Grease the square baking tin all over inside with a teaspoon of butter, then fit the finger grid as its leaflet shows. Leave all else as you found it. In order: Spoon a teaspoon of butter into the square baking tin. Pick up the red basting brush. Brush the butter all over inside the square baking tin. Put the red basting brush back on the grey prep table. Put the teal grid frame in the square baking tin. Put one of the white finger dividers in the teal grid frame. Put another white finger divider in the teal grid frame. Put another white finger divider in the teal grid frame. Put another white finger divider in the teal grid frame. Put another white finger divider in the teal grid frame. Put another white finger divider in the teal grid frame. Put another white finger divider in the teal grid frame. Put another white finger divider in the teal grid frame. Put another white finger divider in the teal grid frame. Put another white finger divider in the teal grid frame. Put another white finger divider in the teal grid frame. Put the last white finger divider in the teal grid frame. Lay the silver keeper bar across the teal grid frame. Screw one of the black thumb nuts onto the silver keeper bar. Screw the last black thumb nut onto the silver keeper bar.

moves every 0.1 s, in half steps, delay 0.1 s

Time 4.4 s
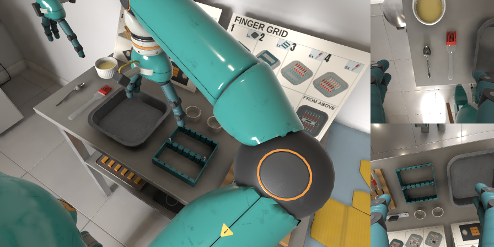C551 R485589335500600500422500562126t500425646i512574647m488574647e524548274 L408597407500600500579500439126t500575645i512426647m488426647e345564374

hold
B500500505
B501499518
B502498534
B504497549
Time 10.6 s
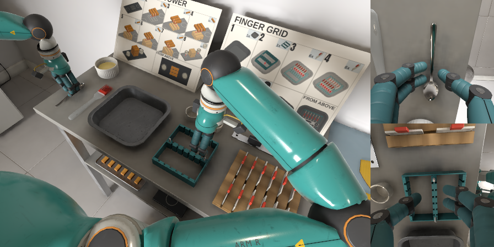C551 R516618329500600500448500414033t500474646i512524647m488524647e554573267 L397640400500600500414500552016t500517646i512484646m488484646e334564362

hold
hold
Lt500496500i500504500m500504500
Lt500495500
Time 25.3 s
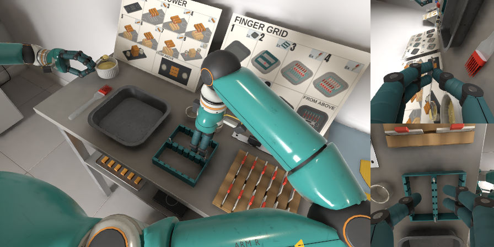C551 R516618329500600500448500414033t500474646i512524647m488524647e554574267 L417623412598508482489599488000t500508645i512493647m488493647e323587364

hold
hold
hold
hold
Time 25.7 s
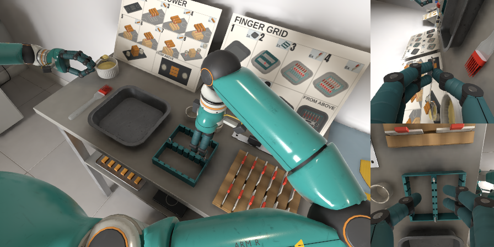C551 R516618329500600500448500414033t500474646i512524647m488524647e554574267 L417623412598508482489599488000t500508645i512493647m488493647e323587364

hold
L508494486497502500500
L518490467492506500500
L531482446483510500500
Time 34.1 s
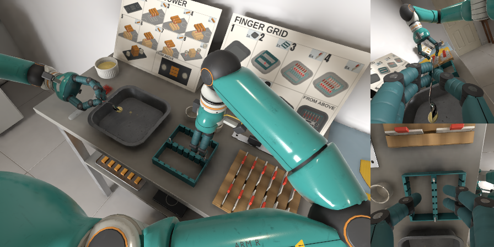C551 R517618329500600500448500414033t500474646i512524647m488524647e554573266 L441609359589496455464554424000t500508646i512493647m488493647e326577363

hold
hold
hold
hold
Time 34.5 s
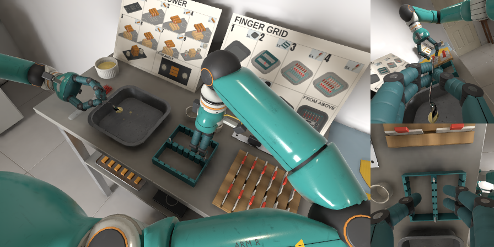C551 R516618329500600500448500414033t500474646i512524647m488524647e554573266 L441609359589496455464554424000t500508646i512493647m488493647e326577363

hold
L500500500500498500500
hold
hold
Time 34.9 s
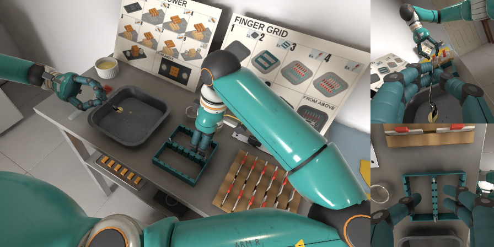C551 R516618329500600500448500414033t500474646i512524647m488524647e554573267 L441609359590496456465554424000t500508646i512493647m488493647e326577363

hold
hold
hold
hold
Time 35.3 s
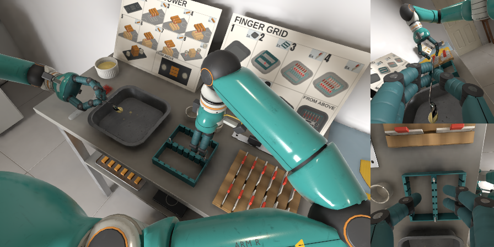C551 R516618329500600500448500414033t500474646i512524647m488524647e554573267 L441609359590496456465554424000t500508646i512493647m488493647e326577363

hold
hold
L507498507494500503500
L514496514487500507500
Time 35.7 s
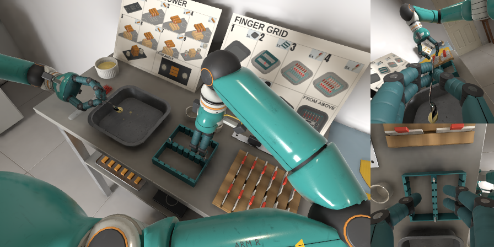C551 R516618329500600500448500414033t500474646i512524647m488524647e554573267 L441609359590496456465554423000t500508646i512493647m488493647e326577363

L525496523480502511500
L535496533472502517500
L547498544462500524500
L557500554455500528500
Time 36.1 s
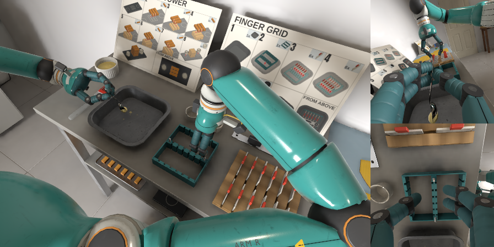C551 R516618329500600500448500414033t500474646i512524647m488524647e554573267 L448608365590498456459535416000t500508646i512493647m488493647e332576366

L561506558452500528500e581488524
L559516559450500530500e582490520
L551522554453500530500
L541528547456498527500
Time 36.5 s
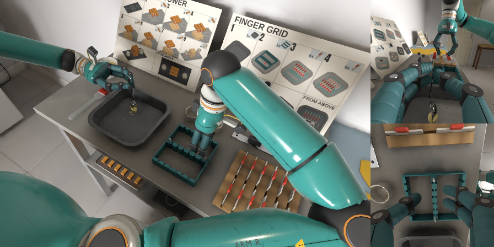C551 R517618329500600500448500414033t500474646i512524647m488524647e554573267 L460611378589502455455493411000t500508645i512493647m488493647e349573371

L531530540462498524500
L523528531469500520500
L516522521479500513500
L510514513486498508500
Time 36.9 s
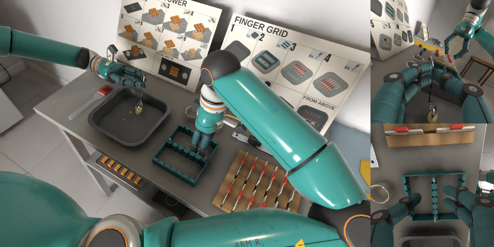C551 R517618329500600500448500414033t500474646i512524647m488524647e554573267 L467617386589504454459461417000t500508645i512493647m488493647e363577374

L504506507
hold
hold
hold
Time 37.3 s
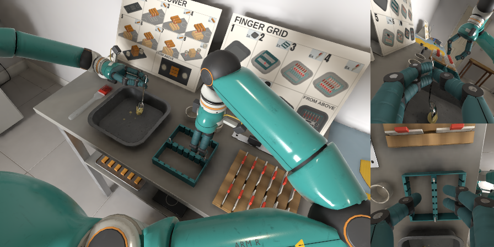C551 R516618329500600500448500414033t500474646i512524647m488524647e554573267 L468618387589505455461458418000t500508645i512493647m488493647e364578374

hold
hold
hold
hold
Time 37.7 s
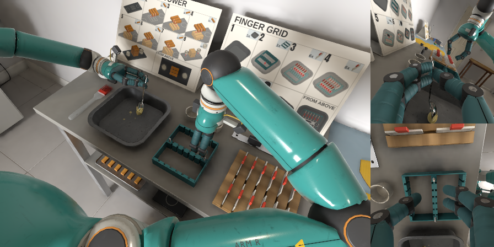C551 R516618329500600500448500414033t500474646i512524647m488524647e554573266 L468618387589505455461458418000t500508645i512493647m488493647e364578374

hold
hold
L499506499
L499512496
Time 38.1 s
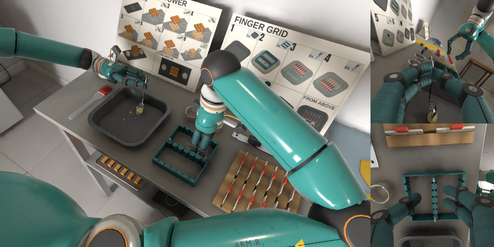C551 R517618329500600500448500414033t500474646i512524647m488524647e554573266 L468619387589505455461458418000t500508645i512493647m488493647e364578374

L494510489
L489504483501500499500
L486498480
L487498479501500499500
